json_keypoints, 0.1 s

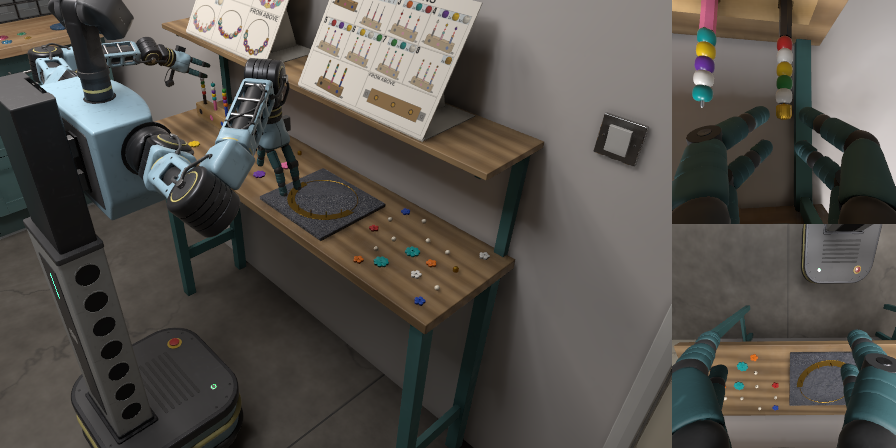R 251 -350 1072, 0 0 -100, 0 100 0, 112, tips 19 -66 131, 19 66 131, -19 66 131, -19 -66 131. L 596 519 978, 86 9 -50, -11 99 -1, 26, tips 18 21 131, 19 -21 131, -19 -19 131, -19 19 131. Base. Camera -366 -1228 1706, 55 60 -58, 74 -67 1
{"right": {"points": [251.0, -350.1, 1191.6, 250.5, -415.5, 1071.4, 250.8, -283.8, 1071.9], "thumb": [18.5, -65.9, 131.1], "index": [18.6, 65.7, 131.2], "middle": [-18.6, 65.7, 131.2], "ring": [-18.6, -65.8, 131.2]}, "left": {"points": [493.0, 507.9, 1038.0, 593.8, 541.6, 977.8, 598.8, 496.0, 978.0], "thumb": [18.2, 21.1, 131.1], "index": [18.6, -20.9, 131.1], "middle": [-18.6, -19.0, 130.9], "ring": [-18.6, 18.9, 130.6]}, "base": [0.0, 0.0, 0.000]}

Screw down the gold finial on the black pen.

{"right": {"points": [251.1, -350.2, 1191.5, 250.6, -415.7, 1071.3, 250.9, -284.0, 1071.8], "ring": [-18.6, -65.7, 131.2]}, "left": {"points": [487.2, 507.2, 1038.1, 588.1, 540.7, 977.8, 593.0, 495.4, 978.1], "thumb": [18.2, 21.8, 131.1], "index": [18.6, -20.8, 131.1], "middle": [-18.6, -20.4, 130.8], "ring": [-18.6, 20.1, 131.0]}, "base": [0.1, 0.0, 0.000]}
